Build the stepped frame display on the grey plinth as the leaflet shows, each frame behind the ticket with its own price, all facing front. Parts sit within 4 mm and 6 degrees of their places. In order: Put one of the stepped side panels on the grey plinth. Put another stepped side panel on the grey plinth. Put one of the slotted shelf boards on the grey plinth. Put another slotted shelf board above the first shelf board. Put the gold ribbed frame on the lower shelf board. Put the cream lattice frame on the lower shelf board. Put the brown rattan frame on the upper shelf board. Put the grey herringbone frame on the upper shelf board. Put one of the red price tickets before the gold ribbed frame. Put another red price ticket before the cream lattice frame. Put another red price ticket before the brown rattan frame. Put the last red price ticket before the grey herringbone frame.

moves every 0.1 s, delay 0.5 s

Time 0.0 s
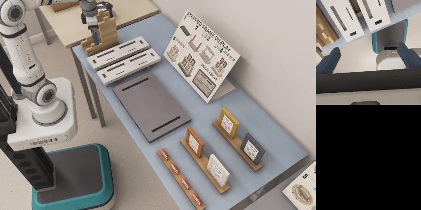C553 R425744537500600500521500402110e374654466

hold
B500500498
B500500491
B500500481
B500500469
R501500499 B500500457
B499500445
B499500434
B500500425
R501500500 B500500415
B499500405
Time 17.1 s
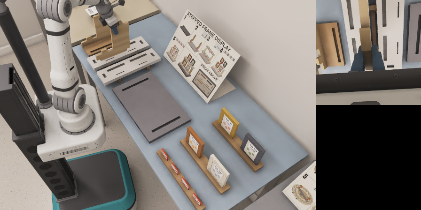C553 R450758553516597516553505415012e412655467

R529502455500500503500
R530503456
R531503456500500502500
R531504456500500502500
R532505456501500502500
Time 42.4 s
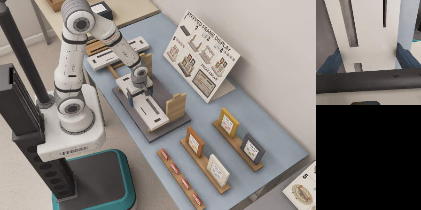C553 R479797478500600500415500448096e434658461

R500510500
R500507500500500500514
R500503500
hold
hold
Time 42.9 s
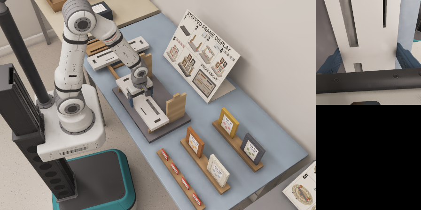C553 R479799478500600500415500448096e437659462

hold
hold
hold
hold
R499498500
R499489500
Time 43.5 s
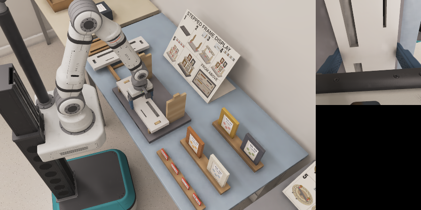C553 R479802478500600500415500448096e439660463

R497478501500499500500
R490470506500494500500
R481468511500488500500
R476471514500484500500
R474475516500482500500
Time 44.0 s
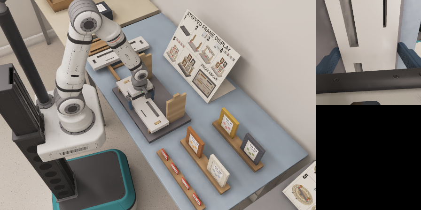C553 R479800479500600500415500448110e437659462

R473479517500481501500
R473482519500481501500
R475485523500482501500
R478488527501482501500
R481492531501482500500
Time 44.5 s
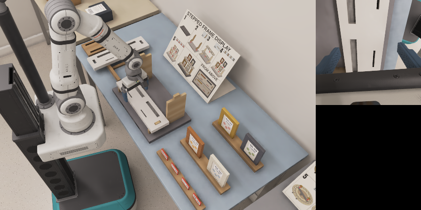C553 R469784484501600500429500430110e416654455

R483495534500481500500
R485498538500481501500
R486500542500482501500
R488503545501482501500
R489505547501482501500
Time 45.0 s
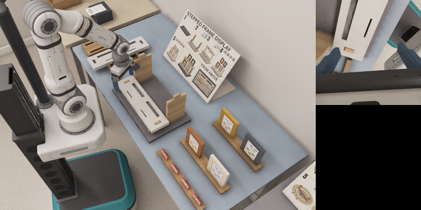C553 R456777498501600500457500410110e407654451

R491507550501482500500
R492508552500481500500
R493509552500481501500
R494510553501482501500
R494510553501482500500
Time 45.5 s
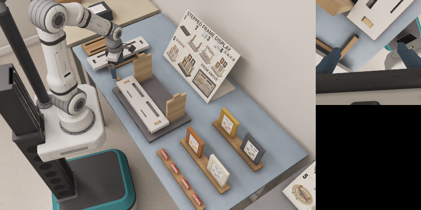C553 R449777520500600500490500401110e413655462

R494509553501482500500
R496508552501482500500
R498508550501482500500
R500507542501485500500
R501504531500490500500
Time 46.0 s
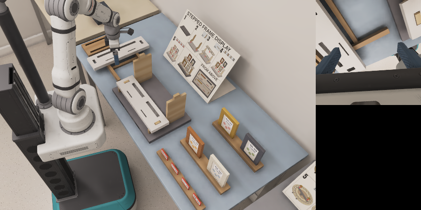C553 R445781545500600499521499402110e419661483

R501501516500495500500
R500501505501498500500
hold
hold
R500511500
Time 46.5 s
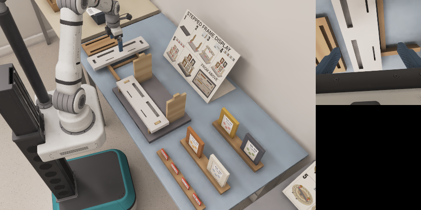C553 R444785572500600499551499414110e422669501

R500522500
R500531500
R500534500
R500531499
R500526499
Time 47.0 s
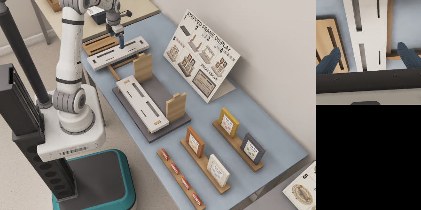C553 R444786573500600500553500415110e422671503

R500520500
R500515500
R500509500
hold
hold
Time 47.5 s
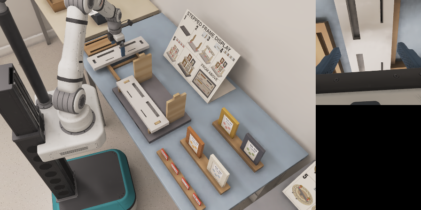C553 R444802573500600500552500415110e424677511

R500499500500500500470
hold
hold
hold
hold
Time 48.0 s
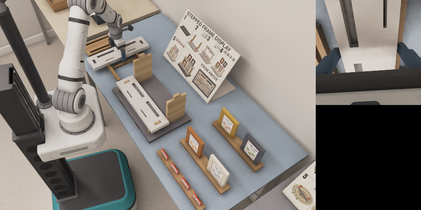C553 R444808573500600500552500415110e425679513

hold
R500498500
R501487498500502500500
R503473495500504500500
R508461490500508500500
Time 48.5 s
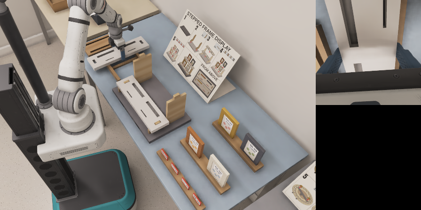C553 R444808573500600500552500415096e425679513

R512454485500513500500
R515452481500516500500
R515453480500517500500
R516455480500518500500
R516457479500518500500
R517460477500517500500
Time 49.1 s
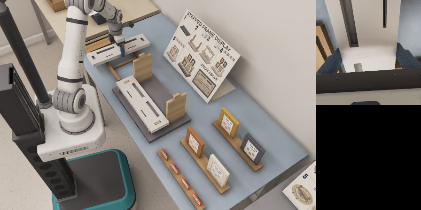C553 R446795570500600500544500410096e424671503

R518463475499517500500
R519466473499518500500
R520469470500518500500
R521474467500517500500
R522478465500517500500
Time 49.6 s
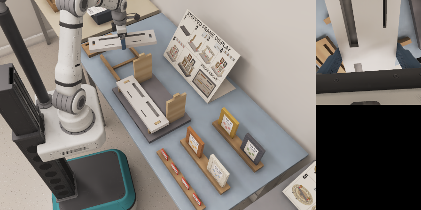C553 R456769557500600501509501400096e422662485

R524483462499518500500
R525487459499518499500
R526493458499518499500
R526496458500517500500
R527500458500517500500
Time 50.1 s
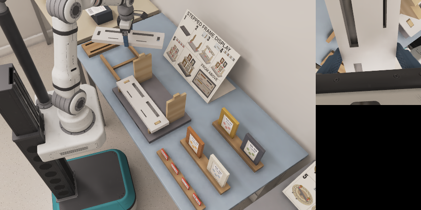C553 R466755543499600501479501402096e419657470

R527503459499518500500
R527506460499518499500
R528508461499517499500
R528510462500517500500
R527512464500517500500
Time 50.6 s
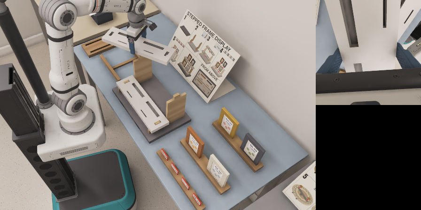C553 R481751518499600501444500417096e418655460

R522511471499514499500
R516509479499510499500
R509505489
R503501496500501500500
R500499500
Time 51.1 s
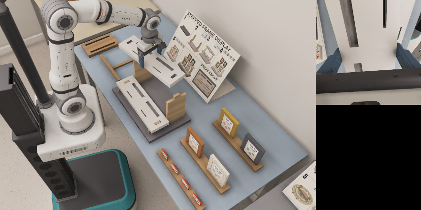C553 R494755499499600501422500438096e422655458

hold
hold
R500502500
R500505500499500500500
R500506500
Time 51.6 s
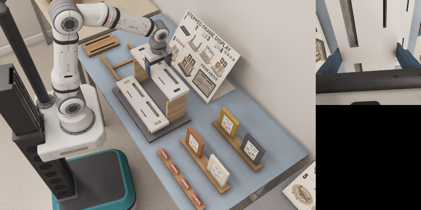C553 R500758491500600500415500448096e424656458

R500504500
R500502500
R500501500
R500502500
R500502500
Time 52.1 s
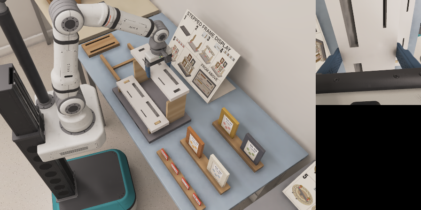C553 R500760491500600499415500448096e426656459

hold
hold
hold
R500505500
R500510500
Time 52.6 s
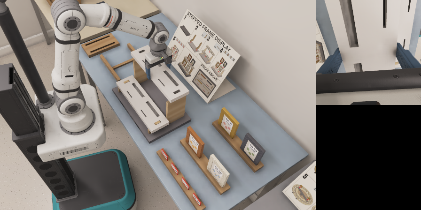C553 R500762491500600499415500448096e427656459

R500510500
R499507500500500500514
R499503500
R500500500
hold
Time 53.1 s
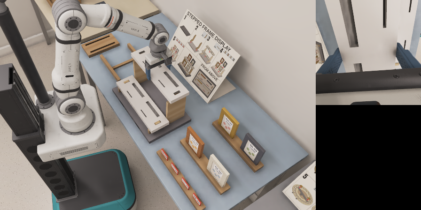C553 R500765491500600499415500447096e428657460

hold
hold
R500498500
R500490500
R501481498500500499495
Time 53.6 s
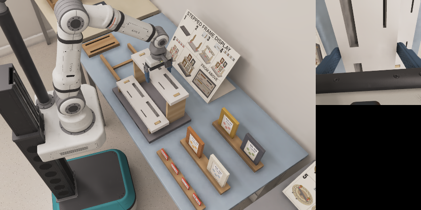C553 R500767492500600499415500447110e429657460

R507477490499500499500
R516479481497500498486
R526484472495500497500
R532488465494500497488
R535492462494500497500
R537496461493500496489
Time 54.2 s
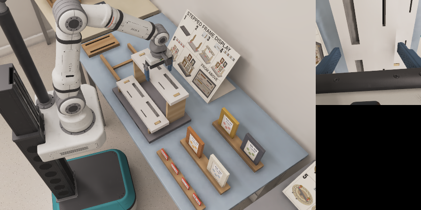C553 R501760490501600499415500447107e426656458

R537499461492500495500
R537502462492500495490
R538507463492500495500
R539511464492500495494
R539515467493499495500
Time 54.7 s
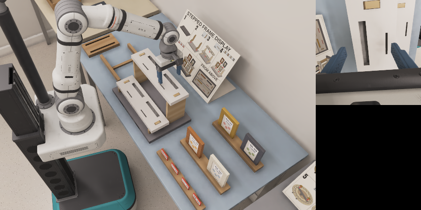C553 R519754471507599489415500447077e432658457

R538518469494499495500
R538522472494500496500
R537523475495500497500
R530521481497500498500
R521515487498500498500
